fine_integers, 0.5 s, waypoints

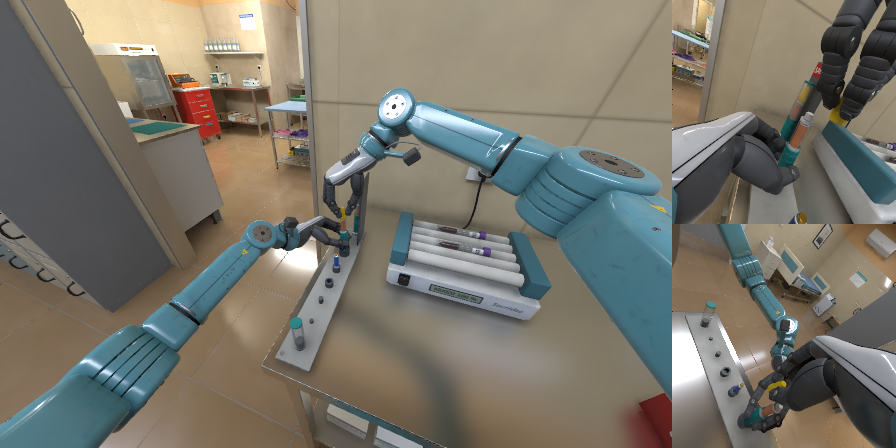R 591 -105 171, -1 1 -100, 7 100 1, 4, tips 16 36 125, 24 57 125, 6 55 126. L 618 -118 59, -28 -86 -42, -95 31 0, 11, tips 16 -33 123, 22 -57 125, 5 -61 125. Base. Head -10 36. Camera 173 -16 448, 79 -14 -59, -17 -99 0
59137,-10507,17105,-1128,-31320,-84,447,1555,3610,12461,2413,5659,12530,616,5455,12560,61758,-11816,5875,12299,-17003,7836,1105,1574,-3322,12336,2152,-5707,12452,483,-6148,12470,0,0,0,-1730,6369

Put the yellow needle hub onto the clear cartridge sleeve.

61978,-10910,16916,226,-31411,71,0,1610,4135,12287,2320,5566,12546,597,5131,12413,61972,-11306,5805,12435,-16877,7857,9,1492,-4032,12133,2012,-5077,12208,483,-5373,12100,-8,24,0,-1725,6366
